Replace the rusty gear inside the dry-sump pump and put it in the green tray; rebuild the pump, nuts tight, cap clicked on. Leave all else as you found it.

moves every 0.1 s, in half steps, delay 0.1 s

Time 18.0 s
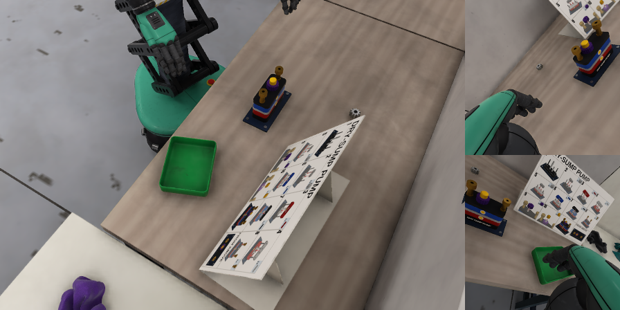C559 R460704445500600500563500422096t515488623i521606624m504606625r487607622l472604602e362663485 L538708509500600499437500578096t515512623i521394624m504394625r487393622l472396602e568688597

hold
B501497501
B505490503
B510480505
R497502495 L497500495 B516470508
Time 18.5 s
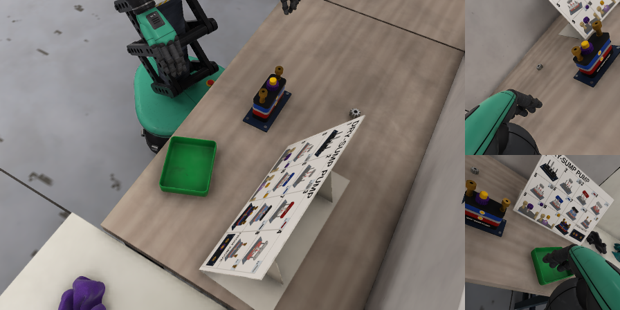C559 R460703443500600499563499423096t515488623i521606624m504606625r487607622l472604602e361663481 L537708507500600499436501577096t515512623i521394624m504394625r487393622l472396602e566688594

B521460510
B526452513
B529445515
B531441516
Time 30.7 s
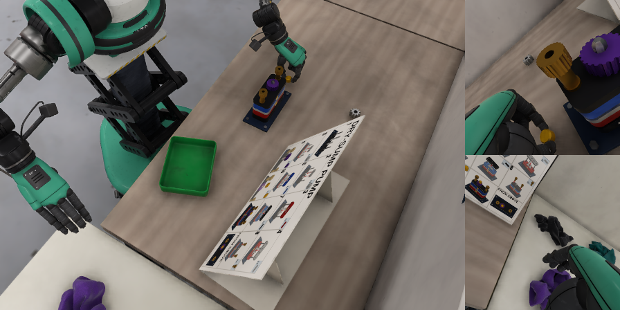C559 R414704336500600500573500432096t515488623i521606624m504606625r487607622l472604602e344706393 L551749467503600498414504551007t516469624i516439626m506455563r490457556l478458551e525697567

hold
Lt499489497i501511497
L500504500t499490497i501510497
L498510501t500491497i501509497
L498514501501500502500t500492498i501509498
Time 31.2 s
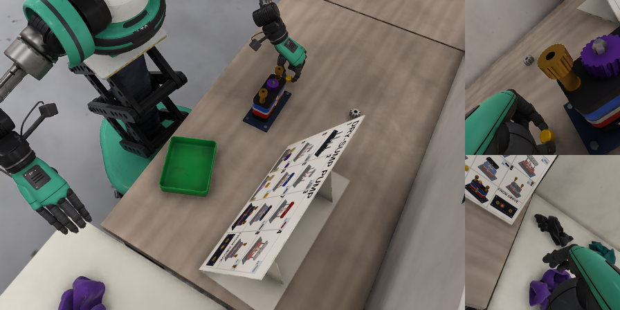C559 R414704336500600500573500432096t515488623i521606624m504606625r487607622l472604602e344706393 L551750467503600498414504551007t515469624i515438626m506455563r490457556l478458551e525697567

L500512500t501493498i501508498r500500501
L500512500i501507498m500500501l500500501
L500500500m500500502
Lr500500501
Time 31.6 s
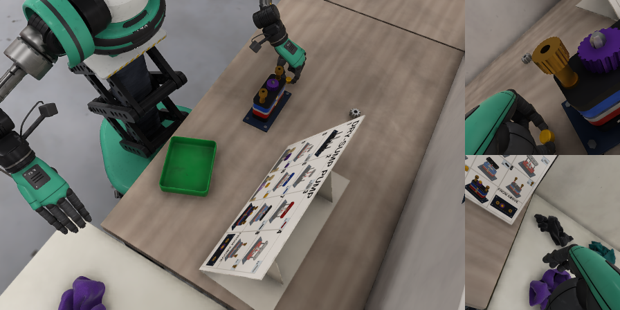C559 R414704336500600500573500432096t515488623i521606624m504606625r487607622l472604602e344706393 L551751467503600498414503551008t515469624i515438626m507455563r490457557l478458551e526698566

Lt501494499
Lm500500501l501501501
hold
hold
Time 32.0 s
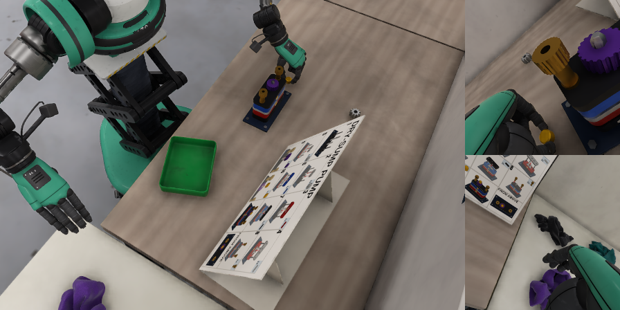C559 R414704336500600500573500432096t515488623i521606624m504606625r487607622l472604602e344706393 L551751467502600499414503551008t516469624i515438626m507455565r490457557l478459552e526698566

Lt500495499i501505499
Lt500499500i500501500
Lt500501500i500499500
L500496500t500502500i500499500
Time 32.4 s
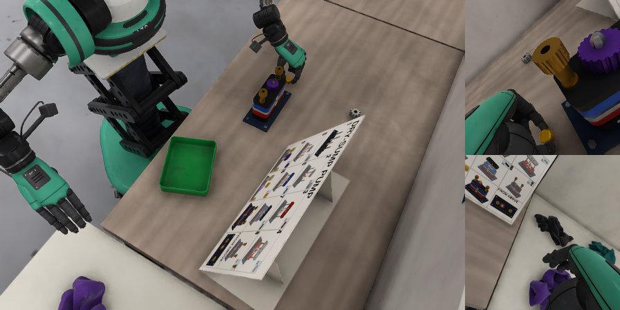C559 R414704336500600500573500432096t515488623i521606624m504606625r487607622l472604602e344706393 L551751467502600499414503551009t515470625i515437626m507455565r490457558l478459553e526698566

L500484500t500503500i500498500
L500466500t500503500
L500442500t500506500i499493500m500501502r500501501l500500501
L500424500t500510500i500489499m500502504r500502504l500500503
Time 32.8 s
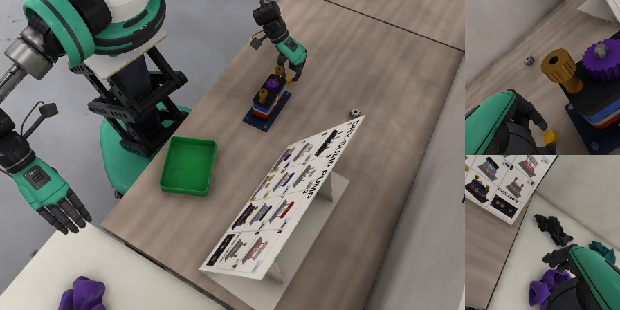C559 R414704336500600500573500432096t515488623i521606624m504606625r487607622l472604602e344706393 L551745467502600499414503551014t515474625i515434626m507456565r490458558l478459553e526696567

L500408500t500515500i500484499m500500503r500500504
L501404502t500517500i500483500m500500502r500500504l500500503
L500406500t500518500i500482500m500500505r500499503
L502416499t500519500i500482500m500500505r500500502l500500502
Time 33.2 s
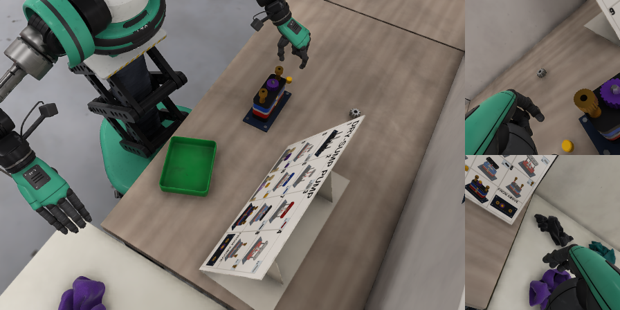C559 R414704336500600500573500432096t515488623i521606624m504606625r487607622l472604602e344706393 L551726467502600498414503551042t515492625i515414626m507457569r490458563l478459556e526693566

L502436499t500518499i500484499m500500505r500500502
L500456500t500514498i500486498
L500478500r500501501l501500501
Lr500501501
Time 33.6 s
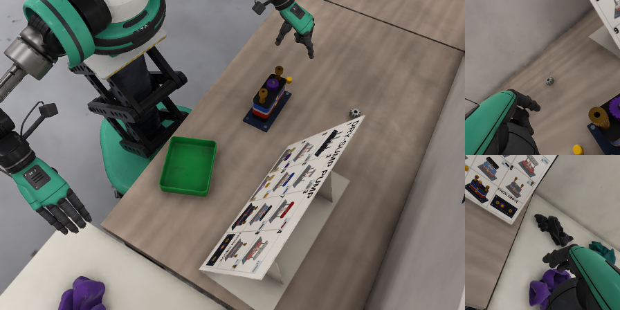C559 R414704336500600500573500432096t515488623i521606624m504606625r487607622l472604602e344706393 L551716467502600499414503551070t515511623i515395624m507457574r490458564l478459558e528692563

L500498500l500501501
Lr500501501l500501501
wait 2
Li502500500m499499511r500500504l501501501
Li504500500m498486534r499499525l502503513
Li505500500m498463547r497474550l499492538
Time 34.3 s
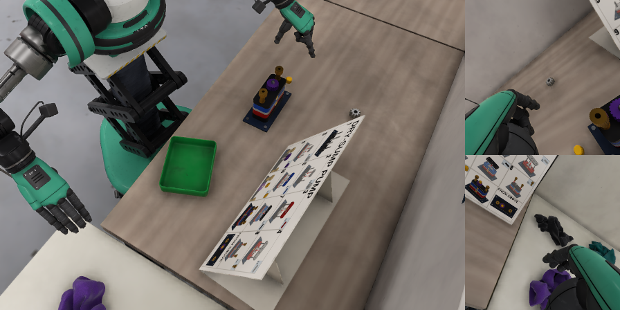C559 R414704336500600500573500432096t515488623i521606624m504606625r487607622l472604602e344706393 L551716467502600499414503551072t515512623i517395624m506456587r490461572l479462562e528692563

Li504499500m498442538r497447552l495460547
Lm499456518r498436530l491434529
Lm500470503r500461508
Lr501481498l498472495
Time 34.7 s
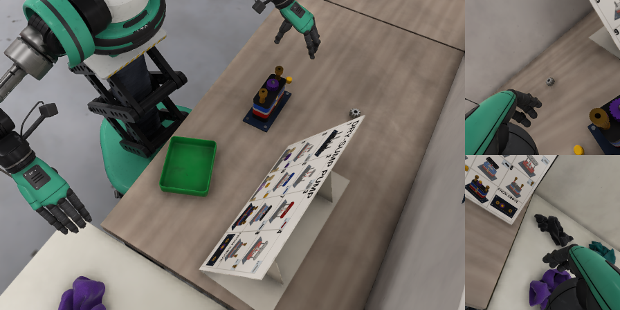C559 R414704336500600500573500432096t515488623i521606624m504606625r487607622l472604602e344706393 L551716467502600499414503551096t515512623i521394624m504401625r487401623l472405607e528692563

Lm500493500r500492498l501492497
Lr500494499
Lt500496501i500504501m500501500r500500499l500497499
L496502495499504498500t500488502i500511502m500508500r500508500l500502501
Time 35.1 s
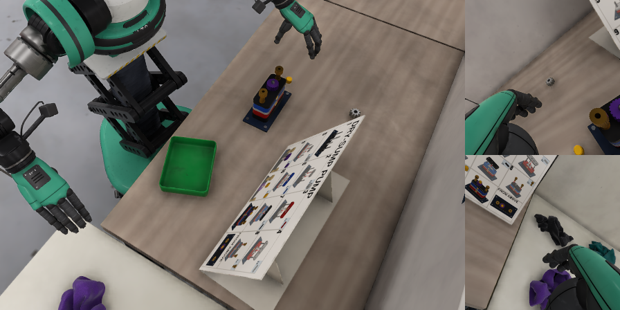C559 R414704336500600500573500432096t515488623i521606624m504606625r487607622l472604602e344706393 L551716467502600499414503551096t515511623i521395624m504394625r488394622l472397603e528692563

L489504485499510498500t500483501i500516501m500512500r500512500l500507504
L481508474499518498500i500513501m500512500r500512500l500510505
L473512462500526500500t500489500i500511500m500512500r500512500l500511504e508500483
L467514454500532500500t500495500i500504500m500511500r500505500l500509503
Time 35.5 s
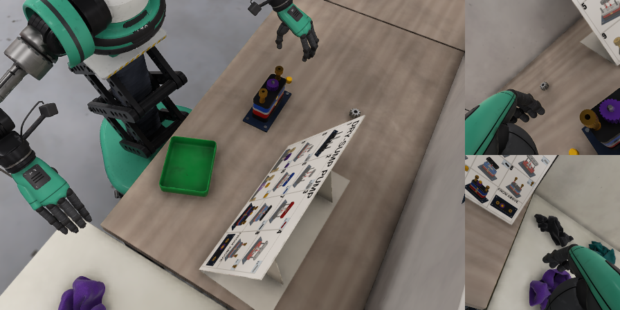C559 R414704336500600500573500432096t515488623i521606624m504606625r487607622l472604602e344706393 L548718462503600498421504561070t515494624i521411626m504408625r488409621l472407608e528692561

L463514451497534499500t500496500i500503500m500505500r500505500l500503501
L463516449497536499500t500497500i500499500m500499500r500504500l500502500
L463516449497536499500t500493500i500502500m500499500
L465516450497534499500t499500500m500502500
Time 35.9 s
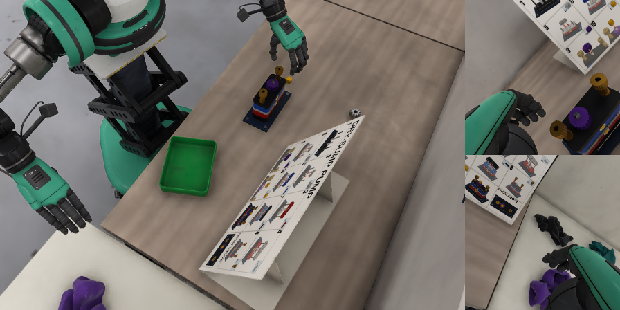C559 R414704336500600500573500432096t515488623i521606624m504606625r487607622l472604602e344706393 L540721452503600496438505578061t515489624i521414626m504412625r488415621l472413609e530694556

L465516455497532499500t500498500i500501500m500502500
L471512463497528499500t500503500i500501500m500503500
L480506472497520499500
L490502485500510500500m500501500
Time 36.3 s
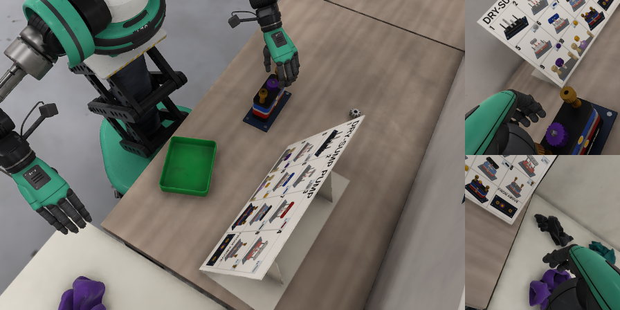C559 R414704336500600500573500432096t515488623i521606624m504606625r487607622l472604602e344706393 L535724444503600495454506589059t515489624i521415626m504415625r488415621l472413609e532696551

L495500494
hold
hold
L501510502498500501500t500499500m500501500r500501500l500502500
L501520502498502501500t500495500i500504500m500505500r500505500l500506500
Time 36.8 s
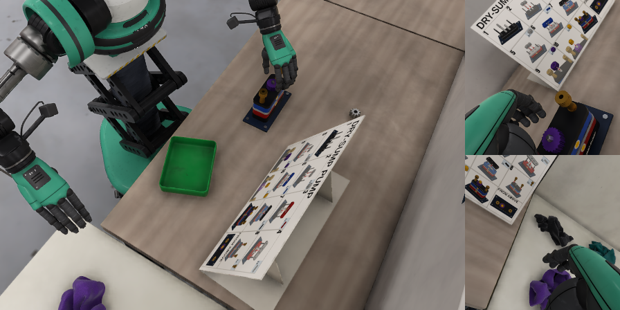C559 R414704336500600500573500432096t515488623i521606624m504606625r487607622l472604602e344706393 L534724443503600495455506589060t515490624i521416626m504416625r488415621l472413609e532697550

L501524502
L500516500i500504500m500505500r500505500l500505500
L500510500t500496500i500505500m500505500r500505500l500505500
L500506500t500496500i501505500m500505500r500505500l500506500
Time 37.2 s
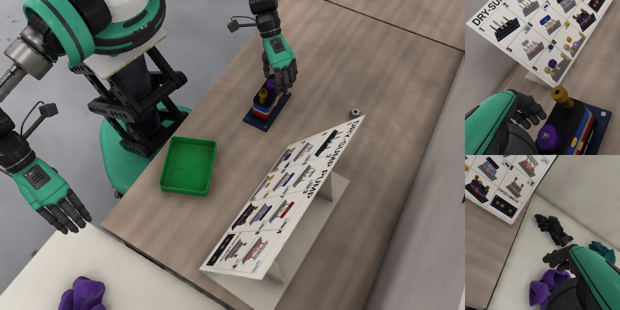C559 R414704336500600500573500432096t515488623i521606624m504606625r487607622l472604602e344706393 L534728443503600494456506590050t515486624i520420626m504421625r488421621l472420609e532698551

Lt500496500i501505500m500505500r500505500l500505500
Lt500496500i500506500m500505500r500505500l500505500
Lt500496500i500506500m500505500r500505500l500505500
Lt500496500i500506500m500505500r500505500l500505500
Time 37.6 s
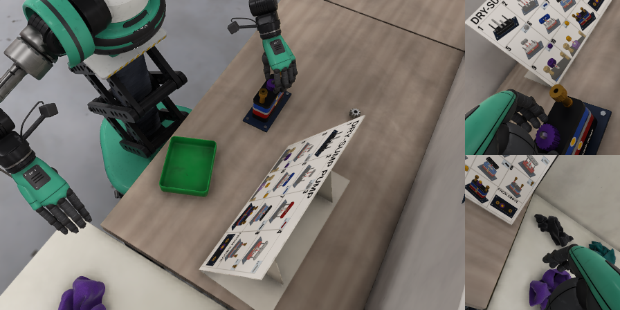C559 R414704336500600500573500432096t515488623i521606624m504606625r487607622l472604602e344706393 L534728443503600494456506590039t515481624i521427626m504427625r488427622l472427609e532698552

Lt500496500i500506500m500505500r500505500l500505500
Lt500495500i500506500m500505500r500505500l500505500
Lt500495500i500502500m500505500r500505500l500505500
Lt500499500i500503500m500501500r500505500l500505500
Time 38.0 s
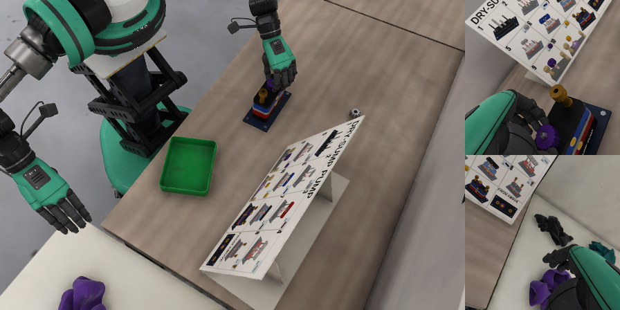C559 R414704336500600500573500432096t515488623i521606624m504606625r487607622l472604602e344706393 L534728443503600494456506590030t515477625i521432626m504433626r488433622l472433609e532698552

Lt500493498i500506498m500502499r500505500
Lt501487496i499509497m500503498
Lt501487497
Lt501487497i499509498m500504499r500502500l500501500
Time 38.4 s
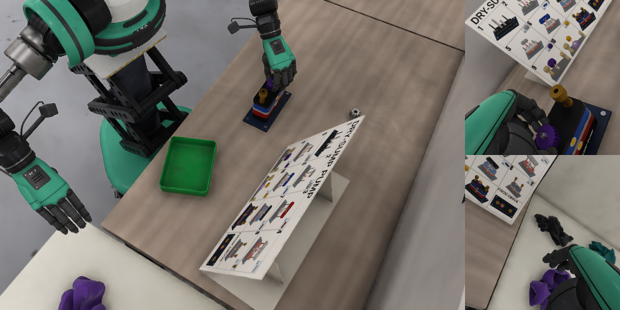C559 R414704336500600500573500432096t515488623i521606624m504606625r487607622l472604602e344706393 L534728443503600494456506590029t515476624i521432625m504433625r488438622l472437609e532698552

hold
Lt501486497i500510498
hold
hold
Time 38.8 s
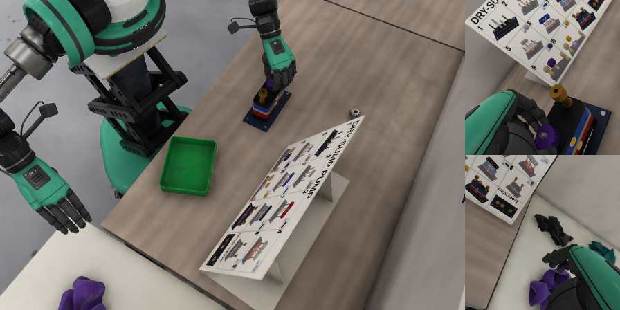C559 R414704336500600500573500432096t515488623i521606624m504606625r487607622l472604602e344706393 L534728443503600494456506590028t515476624i521432626m504433626r488440622l472438609e532698552

Lt501485497
Lm500505498
Li499511497
hold
L500496500t501484496m501505498
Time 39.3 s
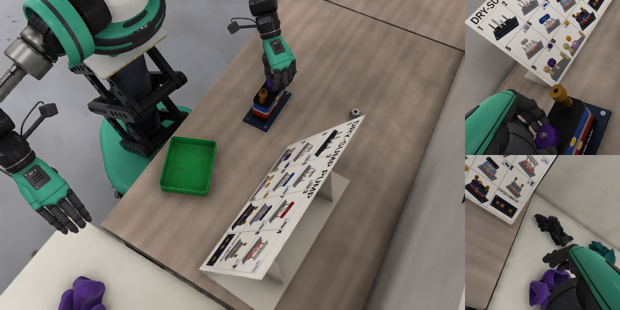C559 R414704336500600500573500432096t515488623i521606624m504606625r487607622l472604602e344706393 L534728443503600494456506590028t515476624i521432626m503434625r488440622l472438609e532698552

L498482501
L500464500t501483496
L500448500i499512497e506480493
L498442496500498500500
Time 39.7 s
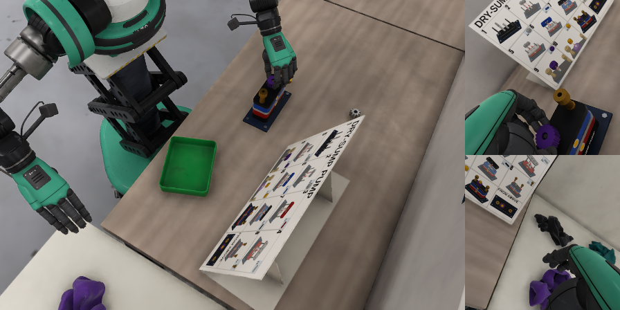C559 R414704336500600500573500432096t515488623i521606624m504606625r487607622l472604602e344706393 L534722443503600494456507590028t515476624i521433626m504433625r488440622l472438609e532696551

L488444479500490500500
L475450457500482500500
L460464430500476500500
L451480415500472500500
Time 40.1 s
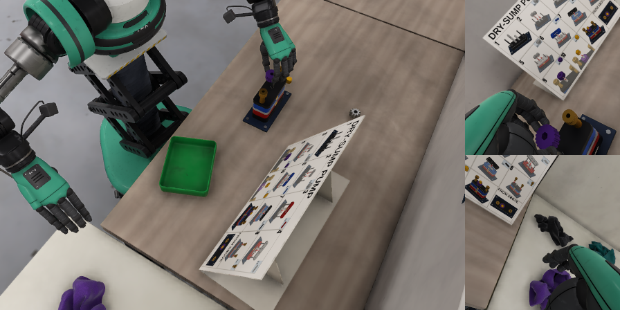C559 R414704336500600500573500432096t515488623i521606624m504606625r487607622l472604602e344707393 L530713435503600494447506585028t515476624i521433626m504434625r488440622l472438609e535694538

L446502408499470498500
L446526410499470498500e489496383
L454552422499470498500
L461572437500470500500
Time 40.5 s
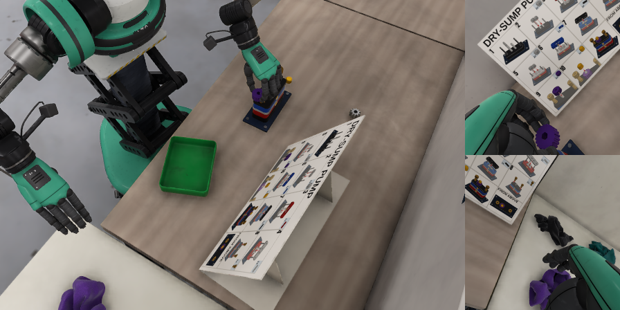C559 R414704336500600500573500432096t515488623i521606624m504606625r487607622l472604602e344706393 L520717418504600495431507572028t515476624i521433626m504434625r488440622l472438609e533693515

L471594454498470501500
L479600466498470501500
L489602481500474500500e483540468
L494594492500478500500e486536480
